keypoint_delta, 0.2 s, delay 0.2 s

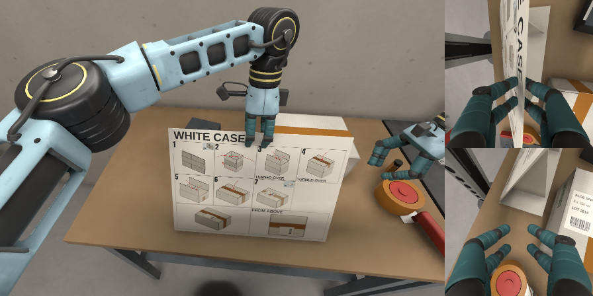R 400 410 289, -48 87 -13, -26 0 97, 26, tips 19 -21 131, 19 21 131, -19 21 131, -19 -21 131. L 77 339 317, -1 98 -21, 7 21 98, 0, tips 19 6 130, 19 -7 130, -19 -7 130, -19 6 130. Base. Head 0 49. Camera 590, 0 75 66, 100 0 0

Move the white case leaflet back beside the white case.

R500500500499500504501500495i500500500m500500500r500500500 L499501500501500506501499497t500504500i500496500m500496500r500504500 B500500500 E500500
